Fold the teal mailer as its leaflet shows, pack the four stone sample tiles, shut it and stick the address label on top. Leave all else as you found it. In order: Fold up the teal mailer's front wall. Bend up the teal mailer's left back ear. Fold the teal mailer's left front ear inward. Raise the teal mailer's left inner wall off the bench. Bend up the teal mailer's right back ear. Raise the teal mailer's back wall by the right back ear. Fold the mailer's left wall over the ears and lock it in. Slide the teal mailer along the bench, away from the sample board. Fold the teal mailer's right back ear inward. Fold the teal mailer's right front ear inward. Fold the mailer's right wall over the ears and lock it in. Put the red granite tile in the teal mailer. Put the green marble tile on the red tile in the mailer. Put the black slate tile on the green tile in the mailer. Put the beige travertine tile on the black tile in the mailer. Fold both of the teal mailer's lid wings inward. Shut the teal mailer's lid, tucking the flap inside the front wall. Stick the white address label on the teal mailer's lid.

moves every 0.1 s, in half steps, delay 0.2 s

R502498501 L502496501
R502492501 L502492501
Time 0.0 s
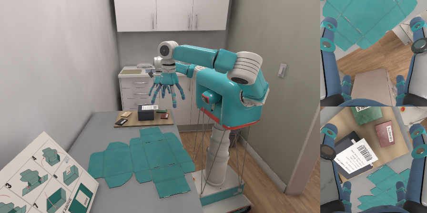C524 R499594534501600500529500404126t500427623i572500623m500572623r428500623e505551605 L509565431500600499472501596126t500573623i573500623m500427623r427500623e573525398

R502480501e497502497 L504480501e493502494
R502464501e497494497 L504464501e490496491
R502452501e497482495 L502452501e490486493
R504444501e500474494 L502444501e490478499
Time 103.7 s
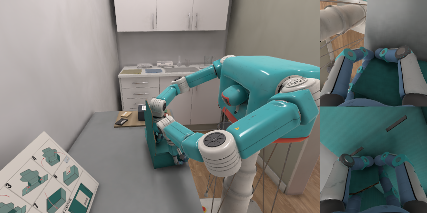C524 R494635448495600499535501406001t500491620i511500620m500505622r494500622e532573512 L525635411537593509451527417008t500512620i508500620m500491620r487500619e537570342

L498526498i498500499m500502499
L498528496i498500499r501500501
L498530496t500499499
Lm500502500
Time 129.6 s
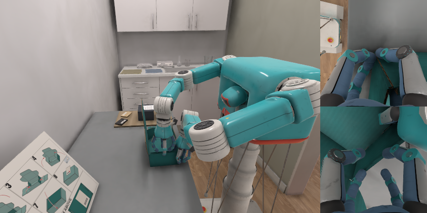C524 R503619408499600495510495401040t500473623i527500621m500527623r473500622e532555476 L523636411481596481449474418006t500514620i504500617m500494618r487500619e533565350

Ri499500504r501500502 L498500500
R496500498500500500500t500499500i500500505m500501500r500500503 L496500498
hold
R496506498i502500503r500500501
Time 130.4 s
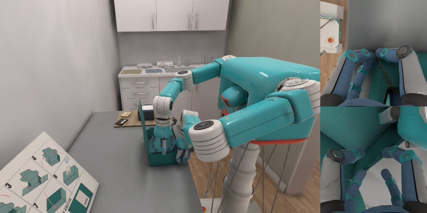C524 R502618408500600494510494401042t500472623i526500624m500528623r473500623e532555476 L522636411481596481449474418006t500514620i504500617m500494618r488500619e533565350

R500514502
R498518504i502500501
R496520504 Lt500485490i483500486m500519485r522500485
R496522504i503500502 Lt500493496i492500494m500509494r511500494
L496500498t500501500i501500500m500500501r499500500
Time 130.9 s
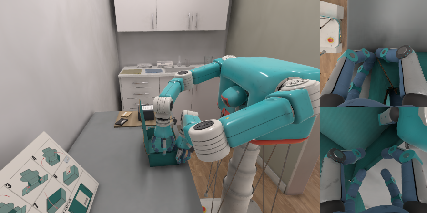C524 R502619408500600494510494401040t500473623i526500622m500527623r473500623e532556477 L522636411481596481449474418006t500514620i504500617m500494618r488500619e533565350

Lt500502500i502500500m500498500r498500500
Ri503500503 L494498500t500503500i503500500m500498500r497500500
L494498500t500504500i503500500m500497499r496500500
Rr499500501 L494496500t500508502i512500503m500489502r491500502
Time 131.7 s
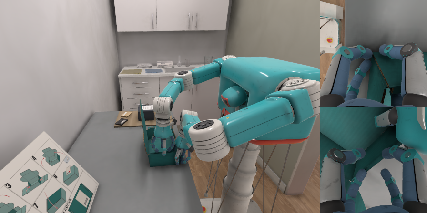C524 R502619408500600494510494401040t500473623i526500622m500527623r474500623e532556477 L521635411481596481449474418030t500524622i517500621m500481621r478500621e532565350

Li504500501r499500501
Rr499500501 Lm500497501r499500500
Ri505500504 Lm500496501r499500500
L498502500
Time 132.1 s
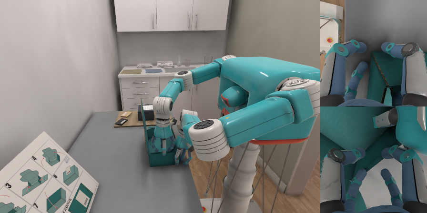C524 R502619409500600494510494401040t500473623i526500623m500527623r474500623e532556477 L521635411481596481449474418036t500526623i525500623m500476622r475500623e532565350

Lm500495501
Lm500495502
Ri506500503
Lm500494502
L498496498502502500500
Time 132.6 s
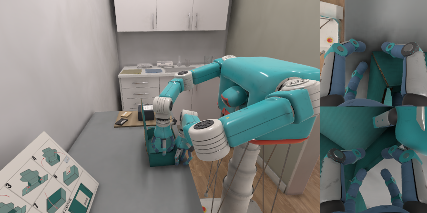C524 R502619409500600494510494401040t500473623i526500623m500527623r474500623e532556477 L521635411481596481449474418036t500526623i526500623m500476622r474500623e532565350

R498522504i506500503r498500501 L500482498508506502500m500493502
R498526504i506500503 L502468500512508502500m500494502
R498530506 L502458500512508502500m500501500
R498532506i507500504 L502454500510510502500m500503499
L502450500508510500500m500504499
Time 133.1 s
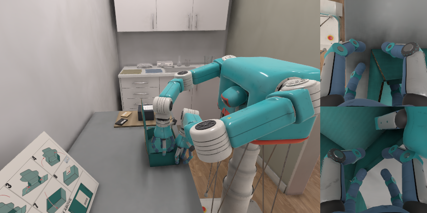C524 R502619409500600493510494401040t500473623i526500623m500527623r474500623e532556477 L522631411480597488446478419043t500526623i526500623m500470624r474500623e533562345

R498532506 L502448496508508498500t500506500i506500500m500497499r494500500
Rr497500501 L502448490510506498500
L504452478514506496500r495500500
L509462452520506494500e537472417
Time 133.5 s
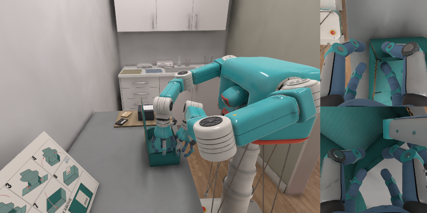C524 R502619409500600493510493401040t500473623i526500622m500527623r474500623e532556477 L523620410479598496441484421044t500529623i528500623m500472623r472500623e534556339

Ri508500505 L511472430526506490500e562472389
L509478412530504490500e588476377
L503476408526498494500r507500499e596472383
L507488454518500496500e557482441
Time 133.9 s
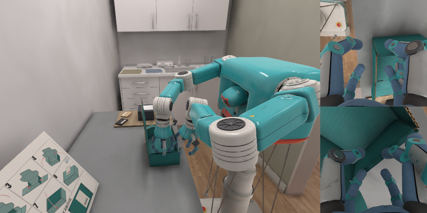C524 R502619408501600494509494401040t500473623i526500623m500527623r473500623e533556476 L526613401485598512436499423050t500532623i532500623m500469623r465500623e546550318

Ri510500505 L498496488r501500500e518492482
Le502504500
hold
Ri511500505r498500502
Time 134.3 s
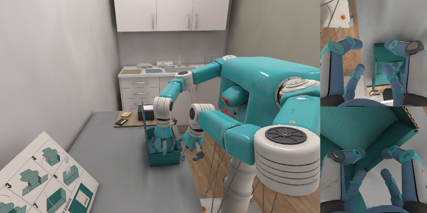C524 R502619409500600493509493401040t500473623i525500623m500527623r473500623e532556477 L527610392486596523436509424050t500532623i532500623m500468623r468500623e554548310

R496532506
hold
Ri511500505 L496500500500500498500
hold
Ri511500505 L496500498
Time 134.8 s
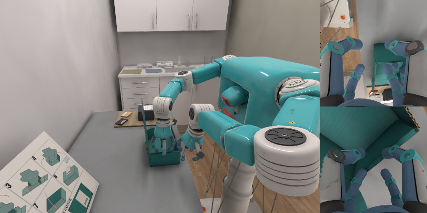C524 R502619409500600493509493401040t500473623i526500623m500527623r474500623e532556477 L527610392487596523436509424050t500532623i532500623m500468623r468500623e553548310

L496500498
Rr496500502
L496500500t500502500i502500500m500498500r498500500
Ri512500505 L468508482504500494500t500510500i510500500m500489500r489500500
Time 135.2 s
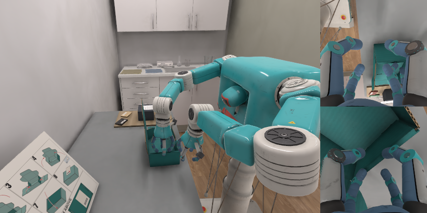C524 R502619409500600493509493401040t500473623i526500623m500527623r474500623e532556477 L527611392487596523436510424050t500532623i532500623m500468623r468500623e553548310

L431520457510500486500t500519500i519500500m500481500r481500500
L409528443512500482500t500517500i518500500m500482500r482500500
L403530445512500482500
Rr495500501 L401530458512500484500
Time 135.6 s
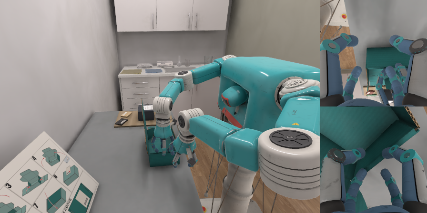C524 R502619409500600493509493401040t500473623i526500623m500527623r474500623e532556477 L515614385495596529437519425080t500547623i546500623m500454623r454500623e555549309

L398532470510500484500
L398532484508500484500
Ri513500505 L400530498506500484500
L410528509504500486500
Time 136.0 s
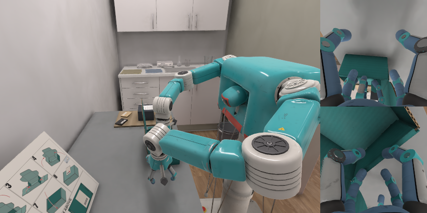C524 R502619409500600493509493401040t500473623i526500623m500527623r474500623e532556477 L494621379507593536440533427089t500551623i552500623m500449623r449500623e548556317

Rr495500502 L420524517502498488500
L432522525502498490500
L447518539502498494500
L461514553500498496500
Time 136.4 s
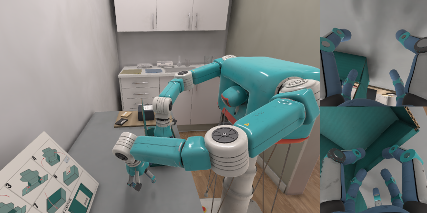C524 R502619409500600493509493401040t500473623i526500623m500527623r474500623e532556477 L477626383517590539444542428089t500551623i552500623m500448623r448500623e535562339

Ri514500505 L477510564
Rr494500502 L489506566500500500500
L499504548
L508504528
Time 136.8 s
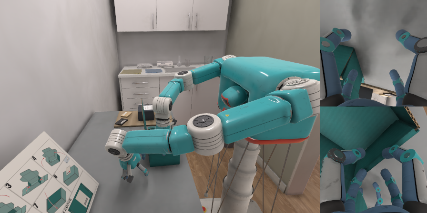C524 R502619409500600493509493401040t500473623i526500623m500527623r474500623e532556477 L473628397518590540445543428089t500551623i552500623m500448623r448500623e531563357

L512504512
Ri514500506 L514502504
Ri515500506 L516502502
L516502502
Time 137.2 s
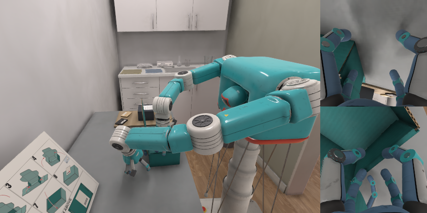C524 R502619409500600493509493401040t500473623i526500623m500527623r474500623e532556477 L475629401518590540445543428089t500551623i552500623m500448623r448500623e531564354

L512502502
Rr494500502
hold
Rr493500502 L502504500m500497500
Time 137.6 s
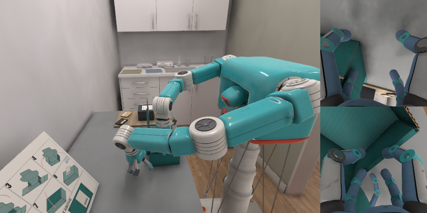C524 R502619409501600493509493401040t500473623i526500623m500527623r474500623e532556477 L477629401518590540446543428087t500551623i552500623m500451623r448500623e532564350

Ri516500505
Lm500496500
L500504498
L484500490m500496500
L468496474m500496500
L473490446m500499500
Ri517500506 L491490418t500498500i498500500m500503500r502500500
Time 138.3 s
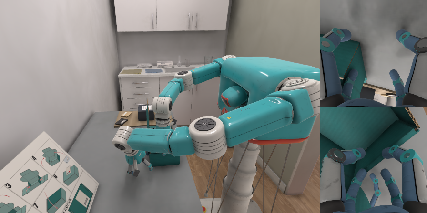C524 R502619409500600493509493401040t500473623i526500623m500527623r474500623e532556477 L475629400518590540446543428091t500551623i552500623m500447623r448500623e531563354

L513486416498500504500t500496500i494500500m500505500r506500500
Rr493500503 L533480434498500506500t500498500i498500500m500502500r502500500
L551478455498500508500t500497500i494500500m500505500r506500500
L564474473498500510500t500491500i487500499m500513499r513500499
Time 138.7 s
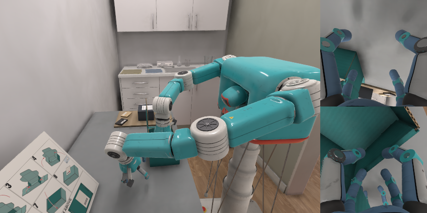C524 R502619409500600493510493401040t500473623i526500623m500527623r473500623e532556477 L475626384516591539444541428086t500549623i549500623m500449623r451500623e535561339

Ri518500505 L574470485496502512500t500501500i501500500m500501500r499500500
R498534506 L582466493494502512500
Rr492500502 L590464495492502512500
R498528506 L588462501486502512500
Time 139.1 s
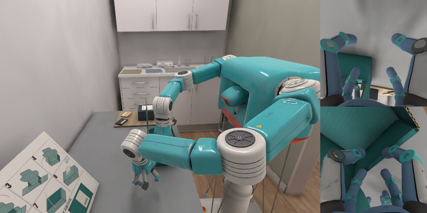C524 R502619409500600493510493401040t500473623i526500623m500527623r474500624e532556477 L490620378509593536441534427076t500545623i543500623m500456623r457500623e547555318

R498520504 L578462509482502510500
R498514504 L568462517476502508500
R500506504r494500501 L560462521474502506500
R502500504r497500500 L540474517480500502500
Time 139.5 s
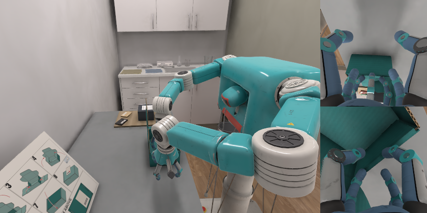C524 R502619409500600493509493401040t500473623i528500624m500527623r471500624e532556477 L508612378500597525438520424084t500549623i549500623m500451623r451500623e554546310

R502494502i515500502r501500499 L516488508492500500500
R502494500i512500501r505500498
Ri496500498r506500499
R502496500i488500497r505500499
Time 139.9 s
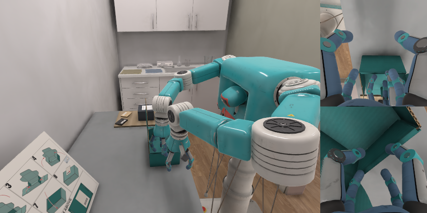C524 R502618409499600494509494401040t500473623i540500627m500527623r468500625e532555477 L514608381498599514438510423085t500549623i549500623m500451623r451500623e552543311

Ri486500496
hold
hold
L504498500
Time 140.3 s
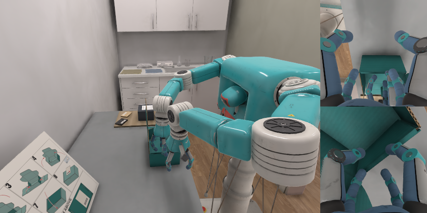C524 R502618409499600495510495401040t500473623i530500624m500527623r473500623e532555477 L514608381498599514437510423085t500549623i549500623m500451623r451500623e552543311

L506498502
L506498502
hold
hold
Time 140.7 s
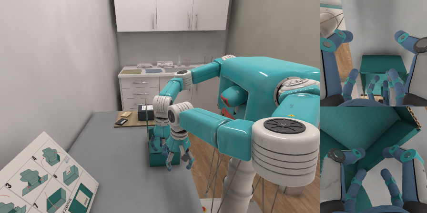C524 R502618409499600495510495401040t500473623i527500623m500527623r473500623e532555477 L515608381498599514437510423085t500549623i549500623m500451623r451500623e552543311

R499482534502492502500t500503500i497500500m500496500r504500500
R497470570502484504500t500505500i495500500m500495500r505500500
R491478588504478506500t500505500i495500500m500494500r505500500
R487492586504472508500t500505500i495500500m500494500r506500500e479488584 L500496506
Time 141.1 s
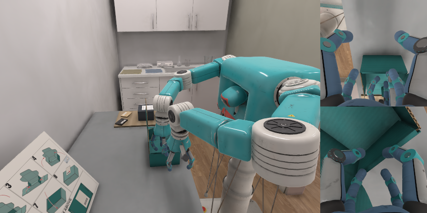C524 R501615414498600495514496401037t500475623i526500623m500525623r475500623e529554486 L515608381498599514437510423085t500549623i549500623m500451623r451500623e552543311

R487500582506468510500t500505500i495500500m500494500r506500500 L490500528498500500500
R487500584506468510500t500505500i495500500m500494500r506500500 L477502554496500502500e453504547
R487502588506468510500t500505500i495500500m500494500r506500500 L471502570494500502500e445504561
R485500586506468508500t500505500i495500500m500494500r506500500 L473502570494500502500
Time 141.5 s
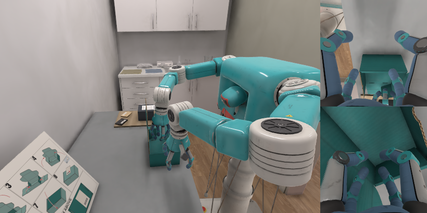C524 R498614432492600497535500406024t500481623i520500623m500519624r481500624e525552504 L514609385499599513437509423085t500549623i549500623m500451623r451500623e547544316

R487498582506468508500t500505500i495500500m500494500r506500500 L477504570496500502500
R487500584506468510500t500505500i495500500m500494500r506500500 L481504570496500502500
R487500586506470510500t500505500i495500500m500494499r506500499 L483504572496500504500
R487500584504470510500t500505500i494500500m500493499r506500499 L485506572496500504500
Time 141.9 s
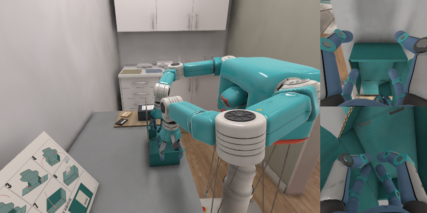C524 R495615451486599498556507417012t500487623i515500623m500512624r487500624e526550521 L508610400497600509437506422085t500549623i549500623m500451623r451500623e537546331

R487500584506468510500t500505500i494500500m500494500r506500500e521486572 L489510570496500502500
R487500578506470508500t500505500i494500500m500494500r505500500e523484566 L491514568496500502500
R493500548504482506500t500505499i494500499m500495499r506500499e515490540 L493522558496500502500
R500498516t500503498i495500497m500494497r506500497 L495534544494500502500
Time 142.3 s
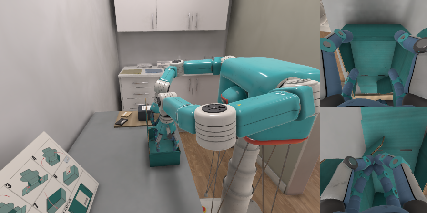C524 R491615469479598498573514433002t500492624i510500624m500507624r492500624e531547537 L504612415496600506437502422085t500549623i549500623m500451623r451500623e530548346

R502496500500500500500t500506497i491500496m500490495r510500495 L498548526
Ri492500496 L500558516496500502500
L498558506496500504500
L494552500496500504500
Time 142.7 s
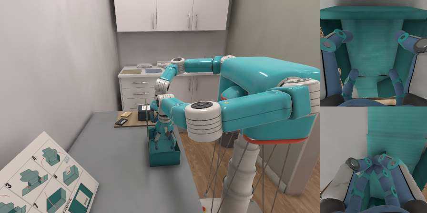C524 R491615473477597498576516437000t500493624i508500624m500506625r493500625e531547539 L503621424495600502437498422085t500549623i549500623m500451623r451500623e529554355

L488540494
Rt500505497m500492495 L482524492
Rr509500495 L476512490
L472504488
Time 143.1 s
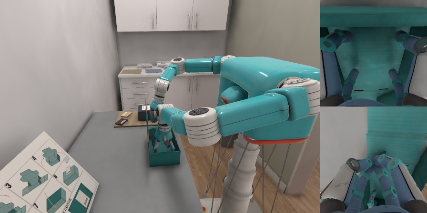C524 R491615473478597498576516437000t500494624i508500624m500506625r493500625e531547539 L501632423493600500437495422085t500549623i549500623m500451623r451500623e529559358

Rr508500495 L472502488
L472500488
Rr508500496 L470500488r499500500
L472500490
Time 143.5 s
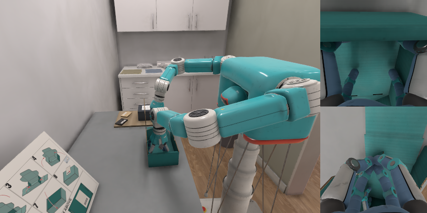C524 R491615473478597498576516437000t500494624i508500624m500506624r493500624e531547539 L495633421493600500437496422085t500549623i549500623m500451623r451500623e530560358

Rt500504497 L484500494
Rm500493496r508500496
Ri493500496
hold
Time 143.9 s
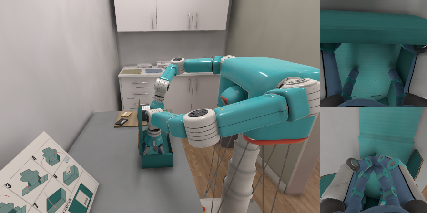C524 R491615473478597498576516437000t500493623i508500624m500506624r493500624e531547539 L490634419493600500437495422085t500549623i549500623m500451623r451500623e530560359

hold
Rr507500496
hold
L502496500
Rt500504498
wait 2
Rm500494496
B500500502
Ri494500497 B500500505
Rr506500496 B500500509
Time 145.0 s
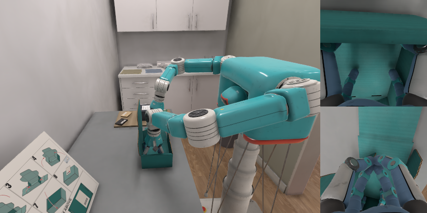C524 R491615473478597498576516437000t500493623i508500624m500506624r493500624e531547539 L490634419493600500437495422085t500549623i549500623m500451623r451500623e530560359

B500500513
L502496498 B500501515
B500501516
B500502516
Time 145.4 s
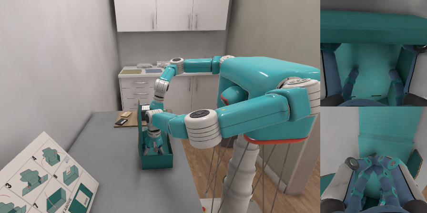C524 R490615470478597497577516439000t500493623i508500624m500506624r492500624e528547537 L490634416493600500439495421085t500549623i549500623m500451623r451500623e532560357

B500503517
B500503517
B500504517
B500505517
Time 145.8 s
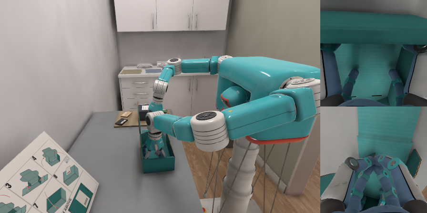C524 R488615465478597496580516443000t500493623i508500624m500506623r492500623e523547533 L491634411493600499443495418085t500549623i549500623m500451623r451500623e536560353

Rr506500497 B500506516
B500506514
Rm500494497 B500507512
B500508510
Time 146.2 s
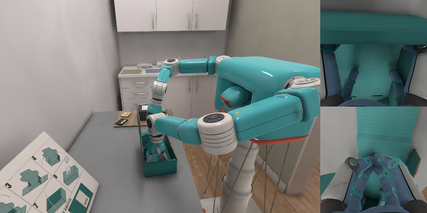C524 R487615460478597495583516447000t500493623i508500624m500506623r492500623e519547530 L493634406493600499447495415085t500549623i549500623m500451623r451500623e540560350

B500508508
Ri495500497 B500509506
Rt500503498
Rm500495497 B500509509
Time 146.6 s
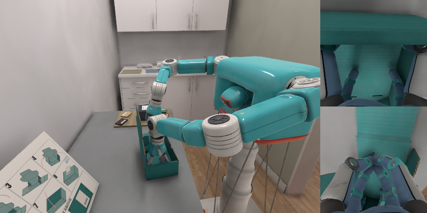C524 R487615457478597494584516449000t500493623i508500624m500506624r492500623e517547528 L494634403493600499449495414085t500549623i549500623m500451623r451500623e542560349

Rr505500497 B501509522
R500498498 B501510535
R499498496 L501498496 B501511532
Rm500495497 B501512521
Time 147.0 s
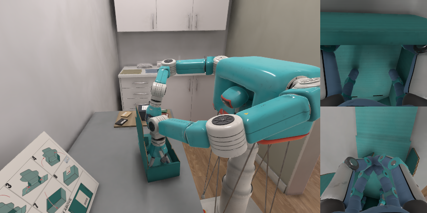C524 R486615451478597493587516453000t500493623i508500623m500507623r492500623e511547522 L496634398493600498454495411085t500549623i549500623m500451623r451500623e548560346

R503496505 L501496502
hold
hold
hold
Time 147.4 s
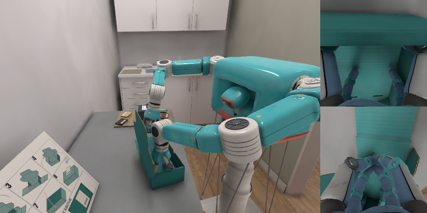C524 R485615445479597492589516458000t500493623i508500623m500507623r492500623e509547519 L498634392493600498458495409085t500549623i549500623m500451623r451500623e551560344

hold
hold
R500498500 L504496501 B500500500
R491510494 L514498508502502492500
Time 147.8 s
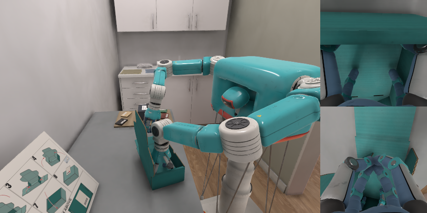C524 R485616445479597492589516457000t500493623i508500623m500507623r492500623e509547519 L498634392493600498458495409085t500549623i549500623m500451623r451500623e551560344

R485522488500502500500 L527500514504504486500
R478530488 L520510512503504488500
R476532487500502500500i495500497 L507520504
R479528484 L502520501
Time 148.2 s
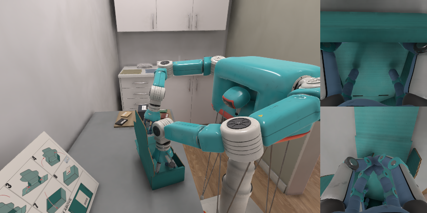C524 R483619443479597492589516457000t500493623i508500623m500507623r492500623e509550516 L502634394499600500457500410085t500549623i549500623m500451623r451500623e552561345

R485524479 L504522501
R491518464 L502524501
R502512453500502500500
R520504449
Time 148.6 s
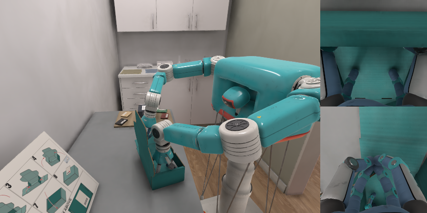C524 R479625439479597493589516456000t500493623i508500623m500507623r492500623e508554509 L501636394500600501456501410085t500549623i550500622m500451623r452500623e552562345

R532502451 Li499500501r498500501
R529500448 Lr497500501
R520498441
R506498441t500503498 Li498500502
